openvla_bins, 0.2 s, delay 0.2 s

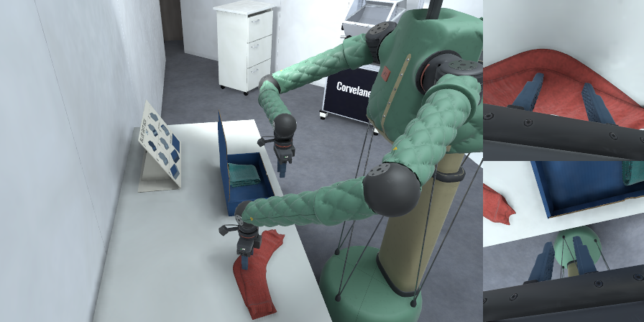R 158 43 1458, 0 84 55, -15 -54 83, 30. L 22 346 1294, 0 84 55, 29 -52 80, 60. Base. Camera 1013, 0 -84 -55

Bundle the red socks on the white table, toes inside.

128 128 128 128 128 128 70 128 129 129 128 128 128 89 128 128 128
